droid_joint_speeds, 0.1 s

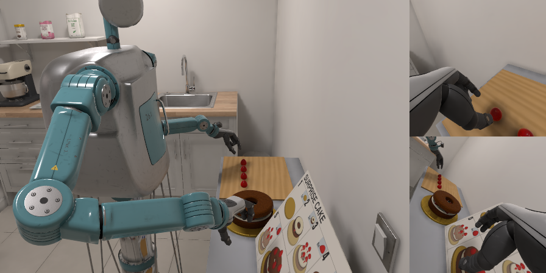R joints -2 64 -20 110 -80 34 126, 383 -262 187, 20 27 -94, 55 77 34, 68, tips 15 5 124, 21 89 125, 4 89 125. L joints -16 17 26 98 21 -39 52, 382 486 82, 52 -28 -80, -48 -88 0, 26, tips 15 -18 125, 16 -76 125, 6 -44 74. Torso joints 523. Base. Camera 381 -948 716, -10 93 -37, 100 9 -4

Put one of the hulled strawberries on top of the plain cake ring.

[0.01, 0.00, 0.00, 0.00, 0.00, 0.00, 0.00, 0.28, 0.000, 0.000, 0.000, 0.000, 0.000, 0.000, 0.000, 0.000, 0.000, 0.21, -0.09, -0.12, -0.39, -0.12, 0.25, -0.06, 0.73, 0.000, 0.000, 0.000, 0.000, 0.000, 0.000, 0.000, 0.000, 0.000, 0.000, 0.000, 0.000, 0.00]
